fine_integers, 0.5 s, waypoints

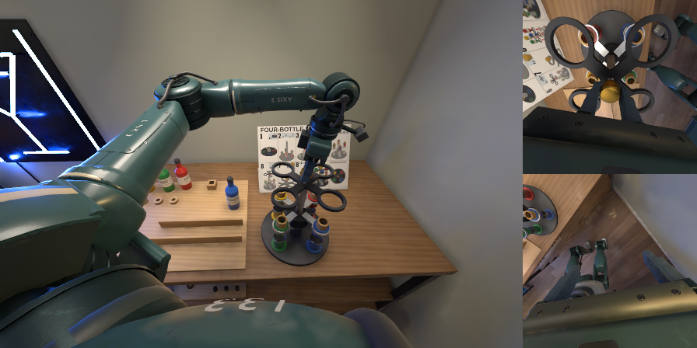R 310 -278 460, 0 0 -100, 0 -100 0, 110. L 481 119 293, -4 12 -99, -98 -22 1, 32. Base. Head 30 40. Camera 103 43 596, 66 38 -64, 50 -87 0
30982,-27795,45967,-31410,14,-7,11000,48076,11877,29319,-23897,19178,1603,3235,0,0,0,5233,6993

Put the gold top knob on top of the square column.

30980,-27800,45961,-31409,14,-7,11000,48060,11869,28386,-23896,19166,1580,2639,-2,-6,-2,5218,6988
